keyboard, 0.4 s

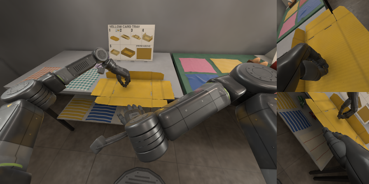R -32 389 165, 0 100 0, -29 0 96, 28, tips 56 103 74, 26 139 102, 5 154 102, -18 145 97, -40 123 85. L -96 397 456, 0 100 0, -100 0 -9, 0, tips 15 -41 124, 21 -51 126, 4 -50 125, -12 -51 122, -27 -53 109. Base. Head 6 36. Camera 1266, -1 71 70, 100 2 0

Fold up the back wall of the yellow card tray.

L> f2
